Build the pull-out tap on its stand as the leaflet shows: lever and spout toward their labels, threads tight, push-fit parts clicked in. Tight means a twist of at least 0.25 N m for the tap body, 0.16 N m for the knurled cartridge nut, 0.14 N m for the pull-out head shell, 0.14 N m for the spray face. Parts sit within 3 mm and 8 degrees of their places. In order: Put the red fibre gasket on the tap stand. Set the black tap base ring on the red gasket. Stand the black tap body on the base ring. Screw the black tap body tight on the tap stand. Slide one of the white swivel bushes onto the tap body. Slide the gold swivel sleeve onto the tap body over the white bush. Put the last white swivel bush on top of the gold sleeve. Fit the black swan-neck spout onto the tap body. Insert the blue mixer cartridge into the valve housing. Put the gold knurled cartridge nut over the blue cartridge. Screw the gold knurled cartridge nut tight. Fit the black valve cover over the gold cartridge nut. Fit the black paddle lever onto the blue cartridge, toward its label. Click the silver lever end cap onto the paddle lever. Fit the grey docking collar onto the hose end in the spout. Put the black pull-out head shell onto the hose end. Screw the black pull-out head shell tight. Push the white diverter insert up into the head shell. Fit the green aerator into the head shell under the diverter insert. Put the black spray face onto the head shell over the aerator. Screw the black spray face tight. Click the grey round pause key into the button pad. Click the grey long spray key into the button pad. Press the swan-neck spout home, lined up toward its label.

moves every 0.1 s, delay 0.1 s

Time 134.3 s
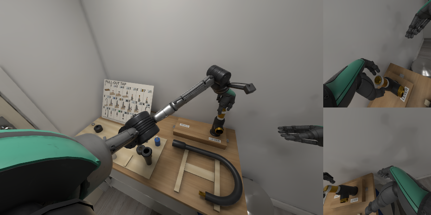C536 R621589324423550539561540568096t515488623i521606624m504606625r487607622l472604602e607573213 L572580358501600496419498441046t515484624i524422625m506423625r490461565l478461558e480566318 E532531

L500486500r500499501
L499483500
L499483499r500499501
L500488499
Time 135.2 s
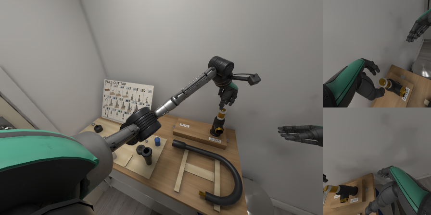C536 R621589324423550539561540568096t515488623i521606624m504606625r487607622l472604602e607573213 L572573357501600496419498441046t515484624i524422625m506423625r490460566l478461560e481563319 E532531

Lt500517501i498483501m500486501r499499525l502503513
Lt500523499i497477499m499477501r497474550l499491538
Lt500520497m498477499r497445548l493459546
Li499490498r498438525l491438527
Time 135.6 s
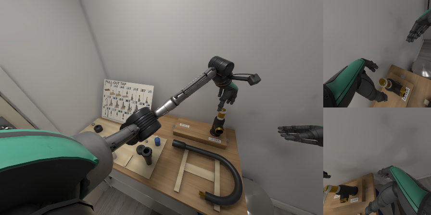C536 R621589324423550539561540568096t515488623i521606624m504606625r487607622l472604602e607573213 L572573357501600496419498441093t515507624i521398625m505400626r488435618l477450601e481563319 E532531

Lr500466505l495448503
Lr500483498l499477495
Ll501491496
Lr500495499l500496497
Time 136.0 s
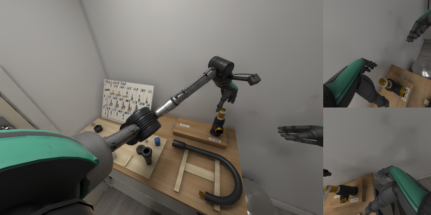C536 R621589324423550539561540568096t515488623i521606624m504606625r487607622l472604602e607573213 L572573357501600496419498441096t515512623i521395624m504394625r487396622l472400604e481563319 E532531

hold
hold
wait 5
L492497495503496499500t500489502i500504501m500504500r500503500l500504502e489504502
L484495488506492497500t500484502i500509501m500510500r500509500l500509504
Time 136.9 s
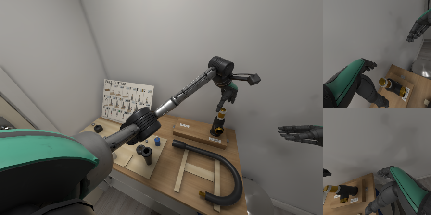C536 R621589324423550539561540568096t515488623i521606624m504606625r487607622l472604602e607573213 L572573357501600496420498441096t515511623i521395624m504394625r487394622l473399604e481563319 E532531

L476496481509488496500t500483501i500511500m500513500r500511500l500511504
L471501477511486496500t500488500i500508499m500513500r500511500l500512502
L469511473513485495500t500488500i500509499m500512500r500511500l499511500
L470522471513485495500t500493500i500512500m500512500r500511500
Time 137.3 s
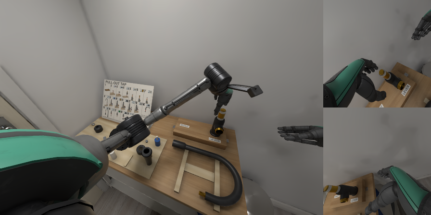C536 R621590324423550539561540568096t515488623i521606624m504606625r487607622l472604602e607573213 L562573350506599512432513428068t515492624i521408625m504410625r487407622l473416610e471570319 E532531

L475537471513485494500t500494500i500513500m500512500r500511500l500502499
L481546472513487492500i500506500m500505500r500510500
L485551474512489491500t500497500i500505500m500504500r500505500e469527478
L486549476510490492500t501496500m500501500r500503500e473522479
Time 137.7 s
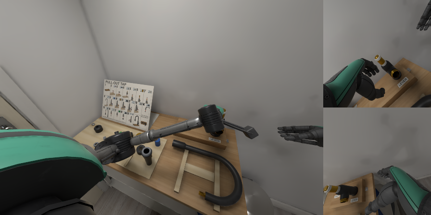C536 R621590324423550539561540568096t515488623i521606624m504606625r487607622l472604602e607573213 L553588339512594532450534420048t515485624i521421625m504421625r487421622l473421609e457583312 E532531

L486544478508492492500t502480496i500511499m500506499l500501500
L487537480506494493500t500496500i500502500m500501500
L489532484504495495500t499505500i500498500
L492528488503497496500t499510502
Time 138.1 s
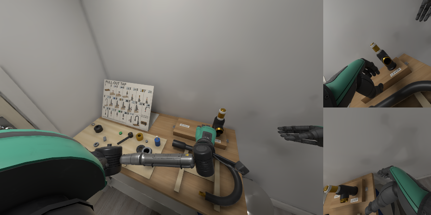C536 R621589324423550539561540568096t515488623i521606624m504606625r487607622l472604602e607573213 L548605331518588544464548420033t516475623i521427625m504425625r487423622l473421609e446591303 E532531

L495524493501498498500
L497518497500499499500
L499510499
hold
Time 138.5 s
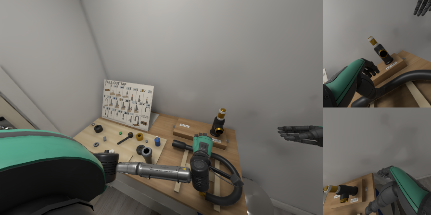C536 R621589324423550539561540568096t515488623i521606624m504606625r487607622l472604602e607573213 L546614329520587546467550420043t515482625i521424625m504424625r487423622l473421609e443594299 E532531

hold
hold
L501504501e501499502
L501509501e501499501
L501512501e501501499
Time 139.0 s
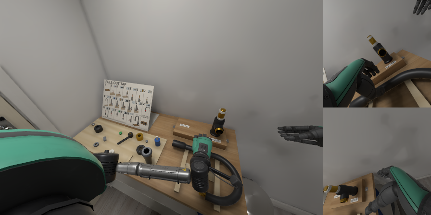C536 R621589324423550539561540568096t515488623i521606624m504606625r487607622l472604602e607573213 L546616329520587546467550420043t515482625i521424625m504424625r487423622l473421609e443594299 E532531

L501513500e500502497
L500514499e500502497
L500513499e500502498
L500511500e501502498
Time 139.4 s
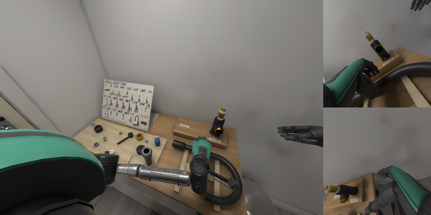C536 R621589324423550539561540568096t515488623i521606624m504606625r487607622l472604602e607573213 L546622329520587546467550420043t515482625i521424625m504424625r487423622l473421609e443595298 E532531

L500508500e501501498
L500504500
hold
hold
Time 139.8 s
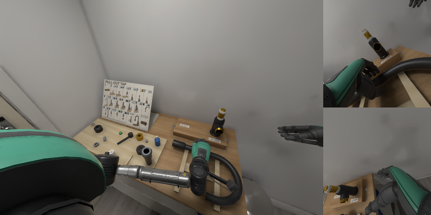C536 R621589324423550539561540568096t515488623i521606624m504606625r487607622l472604602e607573213 L546624329520587546468550420043t515482625i521424625m504424625r487423622l473421609e443595297 E532531

L500500500500499500500
hold
hold
Lt500495499i500502500m500502500r500503500l500504500
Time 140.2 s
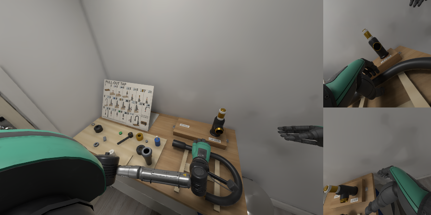C536 R621589324423550539561540568096t515488623i521606624m504606625r487607622l472604602e607573213 L546625329520587546468550419043t515482625i521424625m504424625r487423622l473421609e443595297 E532531

Lt500493499i500504500m500505500r500506500l500506500
Lt500494500i500504500l500506500
Li500504500m500505500r500506500l500506500
Lt500497500i500504500m500505500r500506500l500505500
Lt500496500i500504500m500505500r500506500l500505500
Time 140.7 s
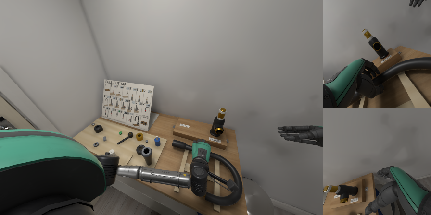C536 R621589324423550539561540568096t515488623i521606624m504606625r487607622l472604602e607573213 L546625329520587546468550419032t515476624i521429625m504429625r487429622l473429609e443595297 E532531

Lt500496500i500504500m500505500r500506500l500505500
Lt500496500i500504500m500505500r500506500l500504500
Lt500501500i500504500m500499500r500501499l500504500
Li500504501m500499500l500504500
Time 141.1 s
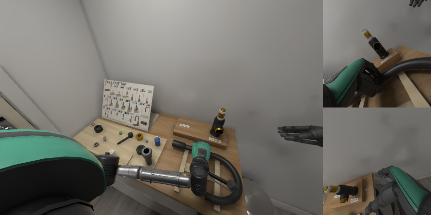C536 R621589324423550539561540568096t515488623i521606624m504606625r487607622l472604602e607573213 L546624329520587546468550420025t515474625i521434625m504434626r487435622l472435609e443595297 E532531

Lt500496499i500499500m500501499r500502499l500502500
Lt502480495i500507498m500506499
Lt504466488i499515494m500510497r501503499
Lt505458480i499521491m500512495r501506498
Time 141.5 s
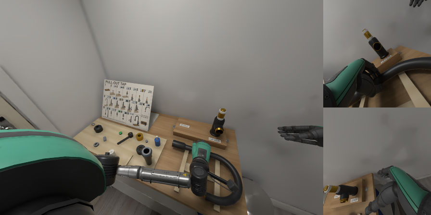C536 R621589324423550539561540568096t515488623i521606624m504606625r487607622l472604602e607573213 L546625329519587546468550420021t515471624i521435625m504435626r487435622l472438609e443595297 E532531

Lt505460481m501513495
Lt505460481i499522492m501514495l500501500
hold
hold
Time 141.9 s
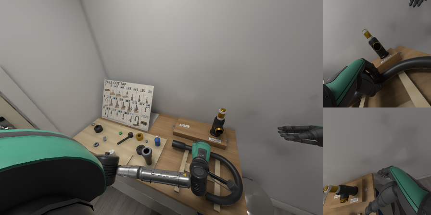C536 R621589324423550539561540568096t515488623i521606624m504606625r487607622l472604602e607573213 L546625329519587546468550420020t515470624i520435625m504435626r487436622l472439609e443595297 E532531

hold
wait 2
L500498500
L500496500
L500493500
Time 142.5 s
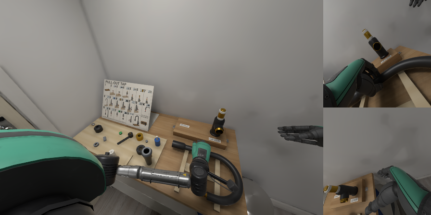C536 R621589324423550539561540568096t515488623i521606624m504606625r487607622l472604602e607573213 L546624329519587546468550420020t515471624i520435625m504435626r487436621l472439609e443595297 E532531

L500491500
L500489500
L500488500
L500487499
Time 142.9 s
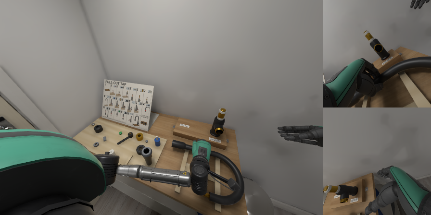C536 R621589324423550539561540568096t515488623i521606624m504606625r487607622l472604602e607573213 L546621329519587546468550420020t516471625i519436625m504436625r488438621l472439609e443595297 E532531

L500489499
L500493499
Lt502459480r500502500
L500498500
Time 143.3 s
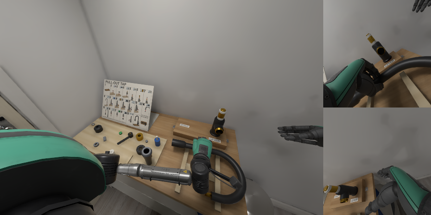C536 R621589324423550539561540568096t515488623i521606624m504606625r487607622l472604602e607573213 L546618329519586547468550420020t516471625i519436625m504437625r488438620l472439609e443595298 E532531

hold
Lr500503499
hold
hold
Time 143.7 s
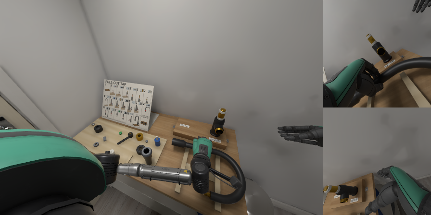C536 R621589324423550539561540568096t515488623i521606624m504606625r487607622l472604602e607573213 L546617329519586547468550420020t515471625i519436625m504437625r487438621l472439609e443595298 E532531

hold
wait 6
L500493500498501499500
L501485501497502498500
L502479503496502497500
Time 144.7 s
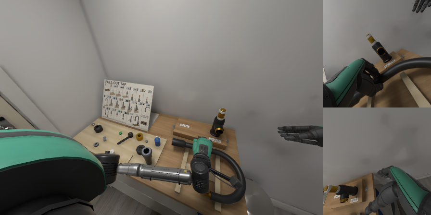C536 R621589324423550539561540568096t515488623i521606624m504606625r487607622l472604602e607573213 L546617329520587546468550420020t515472625i519436625m504437625r487438620l472439609e443594298 E532531

L502478504495502497500e499493510
L503475506493503496500
L504472507492504495500
L504469508490505494500
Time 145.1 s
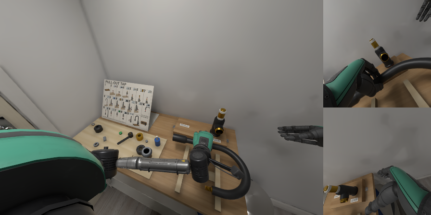C536 R621589324423550539561540568096t515488623i521606624m504606625r487607622l472604602e607573213 L548608331525588539467546418020t515472625i519436625m504437625r487438620l472439609e443592302 E532531

L504467509489506493500
L506464511488507492500
L507462511487507492500e500487514
L507460512487507491500e501485515
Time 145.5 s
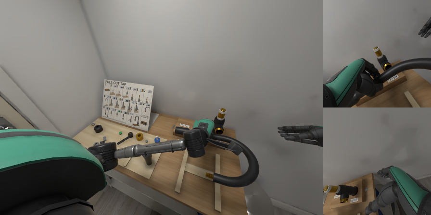C536 R621589324423550539561540568096t515488623i521606624m504606625r487607622l472604602e607573213 L551593334538590521463536414020t515472625i519436625m504437625r487438621l472439609e442587307 E532531

L507460513486508490500
L507462514484508490500
L507461514484509489500
L508461514483510488500
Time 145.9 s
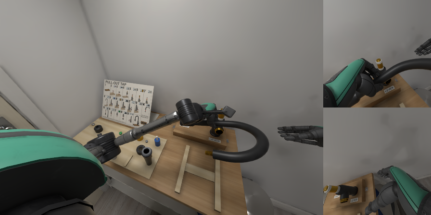C536 R621590324423550539561540568096t515488623i521606624m504606625r487607622l472604602e607573213 L554577339551586498457523413020t515472625i519436625m504437625r487438621l472439609e443582313 E532531

L508462515483510488500
L509463515482510488500
L509464516482510487500
L510464516481511487500
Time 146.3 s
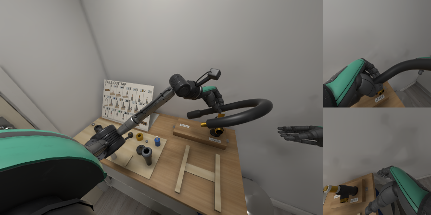C536 R621590324423550539561540568096t515488623i521606624m504606625r487607622l472604602e607573213 L559561344562572470447511416020t514472625i519436625m504436625r487437621l472439609e449578316 E532531

L510465517480511486500
L511466516479511486500
L512469516480511486500
L512473515481511487500
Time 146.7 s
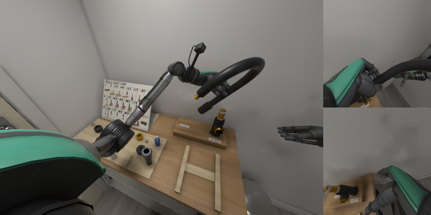C536 R621590324423550539561540568096t515488623i521606624m504606625r487607622l472604602e607573213 L563547349567550445436501423020t513471625i519436625m504436625r487436621l472439609e457575318 E532531

L511478514482510487500
L510482512483509489500
L509486511485509490500
L508490510487508491500
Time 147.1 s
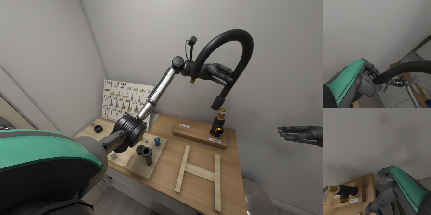C536 R621590324423550539561540568096t515488623i521606624m504606625r487607622l472604602e607573213 L567537354563520425424496435020t512471624i519437625m504435626r487435622l472439609e469570320 E532531

L508495509489506493500
L506501507491505495500
L505507505493504496500
L503510503495502497500
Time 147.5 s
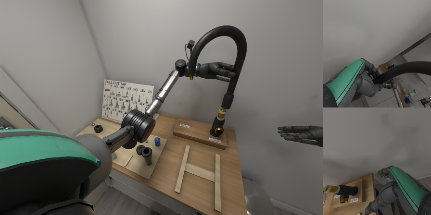C536 R621590324423550539561540568096t515488623i521606624m504606625r487607622l472604602e607573213 L570534358555499417417495445020t511471624i519437625m504435626r487435622l472439609e478564319 E532531

L501510501
hold
L499501499500500501500
hold
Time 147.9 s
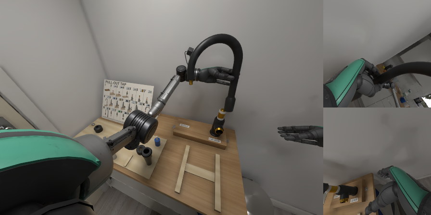C536 R621590324423550539561540568096t515488623i521606624m504606625r487607622l472604602e607573213 L571537359554495416416495446020t511471624i519437625m504435626r487434622l472439609e479565319 E532531

hold
L500497500502498504500
L500496500504497507500
L500495500505496508500
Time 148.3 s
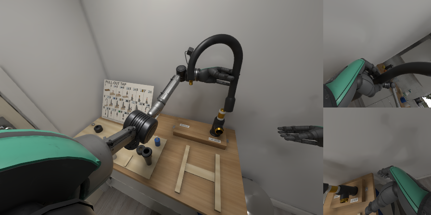C536 R621590324423550539561540568096t515488623i521606624m504606625r487607622l472604602e607573213 L571537359556498417417493444020t511471624i519437625m504435626r487434622l472439609e477565319 E532531

L500496500505497507500
L500497499503498504500
hold
hold
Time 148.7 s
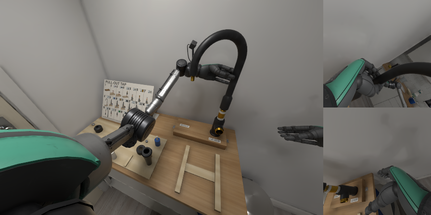C536 R621590324423550539561540568096t515488623i521606624m504606625r487607622l472604602e607573213 L571536359559507419420491441020t511471624i519437625m504435626r487434622l472439609e476564320 E532531

hold
L499502500500499501500
L499505500500498501500
L499505500
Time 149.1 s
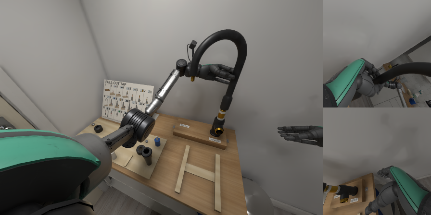C536 R621590324423550539561540568096t515488623i521606624m504606625r487607622l472604602e607573213 L571537359559507420420490440020t511471624i519437625m504435626r487434622l472439609e476565320 E532531

L499503499499499501500
hold
hold
L499499500500500500500
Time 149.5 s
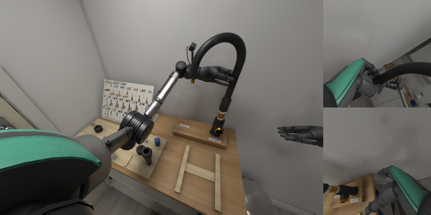C536 R621590324423550539561540568096t515488623i521606624m504606625r487607622l472604602e607573213 L571539359561507421421489439020t511471624i519437625m504435626r487434622l472439609e475566319 E532531

hold
hold
L501499499
hold
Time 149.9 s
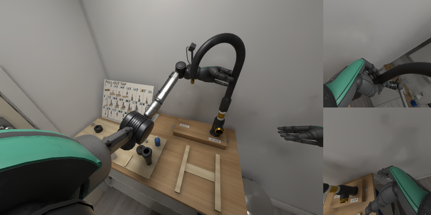C536 R621590324423550539561540568096t515488623i521606624m504606625r487607622l472604602e607573213 L571539359561507421421490439020t511471624i519437625m504435626r487434622l472439609e475567319 E532531

L501500499
hold
L500502499
L500503499
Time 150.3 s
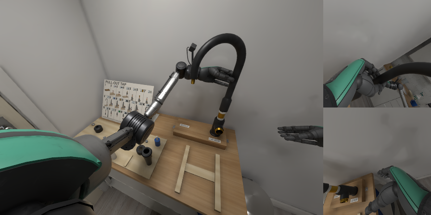C536 R621590324423550539561540568096t515488623i521606624m504606625r487607622l472604602e607573213 L571539359561507421421490439020t511471624i519437625m504435626r487434622l472439609e475567319 E532531

L500503499
L499502500
L499502500
L499502500
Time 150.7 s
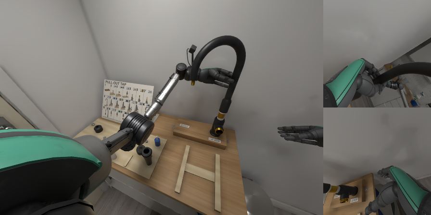C536 R621590324423550539561540568096t515488623i521606624m504606625r487607622l472604602e607573213 L571541359561507421421490439020t511471624i519437625m504435626r487434622l472439609e475567319 E532531

L500501499
L500500499
hold
hold
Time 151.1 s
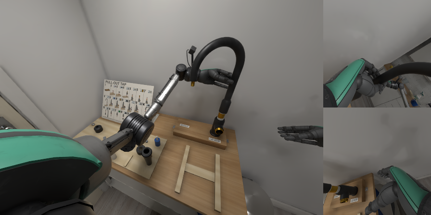C536 R621590324423550539561540568096t515488623i521606624m504606625r487607622l472604602e607573213 L571542359561507421421490439020t511471624i519437625m504435626r487434622l472439609e475568319 E532531

L499503500
L499506500
L499510500
L500511500
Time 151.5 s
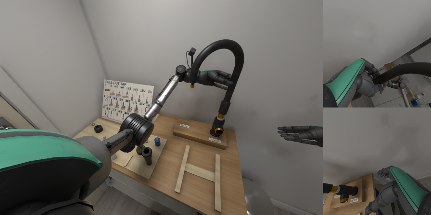C536 R621590324423550539561540568096t515488623i521606624m504606625r487607622l472604602e607573213 L571543359561507421421490439020t511471624i519437625m504435626r487434622l472439609e475568319 E532531

L500513499
L499514499
L499514500
L499511500
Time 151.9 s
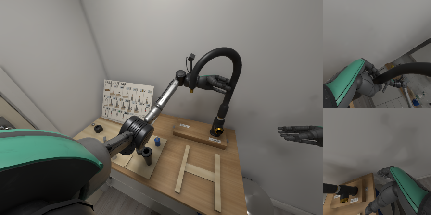C536 R621590324423550539561540568096t515488623i521606624m504606625r487607622l472604602e607573213 L571550359561507421421490439020t511471624i519437625m504435626r487434622l472439609e474571317 E532531

L499508500
L499507499
hold
L500501499
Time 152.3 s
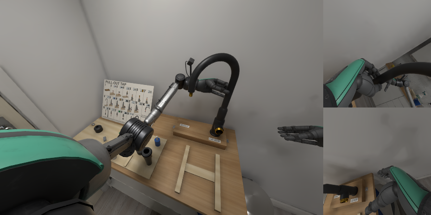C536 R621590324423550539561540568096t515488623i521606624m504606625r487607622l472604602e607573213 L571553359561506421421490439020t511471624i519437625m504435626r487434622l472439609e474572316 E532531

L500501500
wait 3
Rr500499500
Ri501500500m501500500r500480501l501492504
Ri502500500m502500500r501448487l503463506
Ri502500500r502439457l507440486
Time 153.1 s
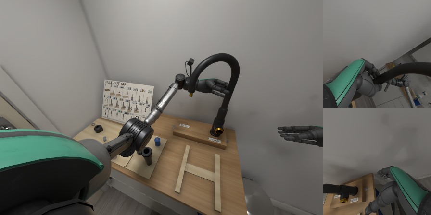C536 R621590324423550539561540568096t515488623i522605624m505606625r488592623l473598605e607573213 L571553359561507421421490439020t511471624i520437625m504435626r487434622l472439609e474572317 E532531

Rr502461448l506449460
Rr502488463l507477456
Rr501499489l501496475
Rr500500498
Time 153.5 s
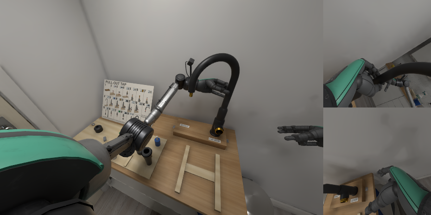C536 R621590324423550539561540568096t515488623i523606624m506606625r490540569l479539566e607573213 L571553359561507421421490439020t511471624i520437625m504435626r487434622l472439609e474572317 E532531

Rr500500498 L500501500500500500500t505468487i500516494m500511496r500505498
Rl500500498 Lt501489497i500505499m500504499r500502500
Rr500500498 Lt500501500i500499500m500499500r500499500
Rr500500498l500500498 Lr500498500l500498500
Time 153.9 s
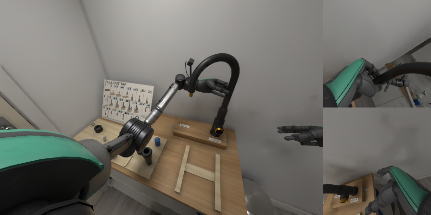C536 R621590324423550539561540568096t515488623i523606624m506606625r490540568l479538562e607573213 L571553359561506421421491439022t511473624i520436625m504435626r487434622l472439609e474572316 E532531

Lt500501500i500498500m500498500r500498500l500497500
Li500497500m500497500r500497500l500497500
Rl500501499 Lt500505499i500494500m500495499r500495500l500493500
Lt502510499i500489500m500491499r500490500l500488500
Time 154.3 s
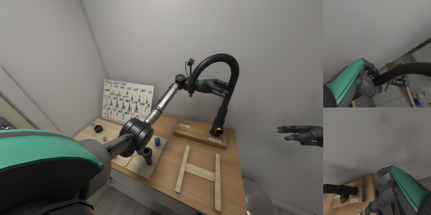C536 R621590324423550539561540568096t515488623i523606624m506606625r490540566l479538560e607573213 L571553359561507421421490439027t511475625i520434625m504432626r487432622l472437609e474572316 E532531

Lt504511499i501491500r501492500l500487500
Lt505507500i501495500r501496500
Lt502500500i501499500
hold
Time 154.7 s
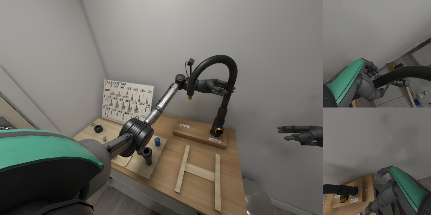C536 R621590324423550539561540568096t515488623i523606624m506606625r490540566l479539560e607573213 L571553359561507421421490439048t515486624i521424625m504423625r487422622l472422609e474572316 E532531

Lt499497500
hold
L498500501
L495500506
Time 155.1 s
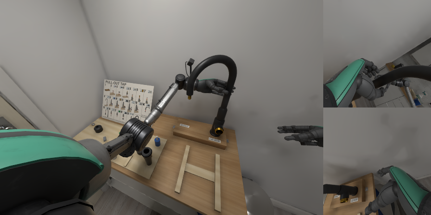C536 R621590324423550539561540568096t515488623i523606624m506606625r490540566l479539560e607573213 L571553359561507421421490439045t515483624i521424625m504423625r488423622l472422609e474572316 E532531

L492499511
L489499514
L487500516
L487500516
